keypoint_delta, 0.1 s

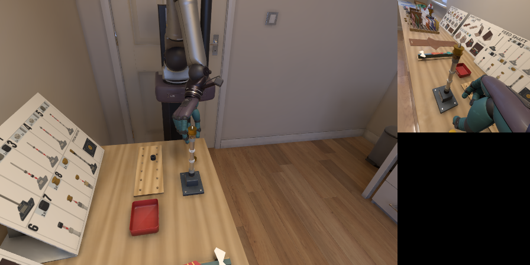R -11 402 591, 20 94 -28, -62 -9 -78, 25, tips 15 19 125, 15 75 126, 6 43 74, -10 40 66, -21 39 60. Camera 533, 2 54 84, 100 -3 0

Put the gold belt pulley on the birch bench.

R491473496514485461509487478t500499500i500500500m500500500r500500500l500500500
